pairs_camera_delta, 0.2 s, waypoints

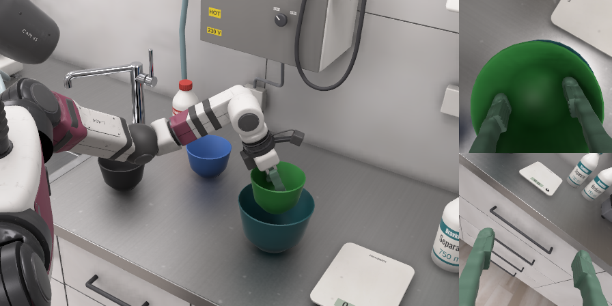R 157 416 858, 29 -1 96, 96 -4 -29, 100. L 108 73 1338, 36 72 59, 25 53 -81, 69. Camera 1901, 4 -84 -54

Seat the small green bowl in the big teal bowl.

R: position x=+0 y=+0 z=+0 | L: position x=-1 y=+35 z=+23 rotation rx=+0.0 ry=+0.2 rz=+0.6 grip=+3
